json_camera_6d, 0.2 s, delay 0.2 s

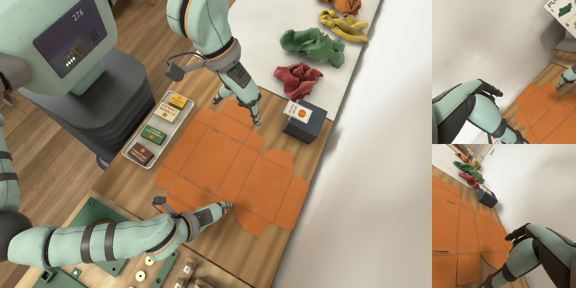R -4 185 639, 13 25 96, 93 -36 -4, 60, tips 13 -11 103, 13 88 104, 5 37 63. L 43 -67 478, -6 38 92, -87 -47 14, 60, tips 13 11 103, 13 -88 104, 6 -37 62. Base. Camera 780, 6 -38 -92
{"right": {"position": [-0.004, 0.185, 0.639], "rotation": [-0.335, -0.900, 0.280, 0.933, -0.359, -0.038], "gripper": 0.060, "thumb": [0.013, -0.011, 0.103], "index": [0.013, 0.088, 0.104], "middle": [0.005, 0.037, 0.063]}, "left": {"position": [0.043, -0.067, 0.478], "rotation": [-0.481, 0.800, -0.359, -0.875, -0.466, 0.136], "gripper": 0.060, "thumb": [0.013, 0.011, 0.103], "index": [0.013, -0.088, 0.104], "middle": [0.006, -0.037, 0.062]}, "base": [0.000, 0.000, 0.000]}

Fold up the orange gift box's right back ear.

{"right": {"position": [0.008, 0.184, 0.638], "rotation": [-0.375, -0.863, 0.338, 0.917, -0.399, -0.004], "gripper": 0.060, "thumb": [0.013, -0.010, 0.103], "index": [0.014, 0.089, 0.104], "middle": [0.005, 0.037, 0.063]}, "left": {"position": [0.043, -0.067, 0.478], "rotation": [-0.482, 0.800, -0.359, -0.874, -0.466, 0.135], "gripper": 0.061, "thumb": [0.013, 0.010, 0.103], "index": [0.014, -0.089, 0.104], "middle": [0.006, -0.037, 0.062]}, "base": [0.000, 0.000, 0.000]}
